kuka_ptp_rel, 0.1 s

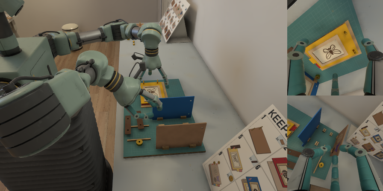R joints 128 41 -113 137 -142 90 -17, 497 -171 181, 72 0 -70, 0 -100 0, 27, tips 0 -21 146, 19 11 147, -18 10 146. L joints 89 30 -76 94 -137 130 107, 522 146 71, 0 0 -100, 0 100 0, 142, tips 0 82 146, 71 -41 147, -71 -41 147. Torso joints 222. Base. Camera 442 -667 626, 4 79 -62, 100 -7 -2

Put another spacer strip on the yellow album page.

R: GRIP(27.2)
L: PTP_REL {A1 0.07, A2 -0.30, A3 -0.22, A4 0.26, A5 0.30, A6 -0.29, A7 -1.11}
L: GRIP(124.1)
L: SET_thumb({thumb_x 0.0, thumb_y -3.7, thumb_z 0.1})
L: SET_index({index_x -3.6, index_y 2.3, index_z 0.1})
L: SET_middle({middle_x 3.6, middle_y 2.3, middle_z 0.1})
